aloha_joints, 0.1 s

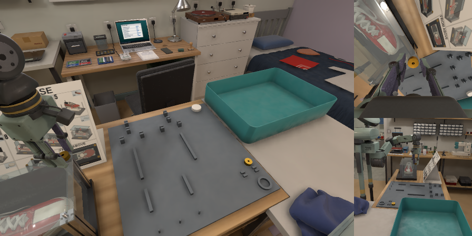R joints -81 113 67 117 58 98 79, 589 91 194, 0 -1 -100, 84 -54 1, 35. Torso joints 617. Base. Head -29 41. Camera 230 -40 534, 66 -36 -66, -48 -88 0
[-1.406, 1.980, 1.169, 2.042, 1.017, 1.703, 1.383, 0.29, 0.617, 0.000, 0.000, 0.000, -0.500, 0.722]

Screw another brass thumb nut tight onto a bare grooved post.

[-1.411, 1.988, 1.168, 2.042, 1.013, 1.697, 0.914, 0.29, 0.615, 0.000, 0.000, 0.000, -0.499, 0.722]
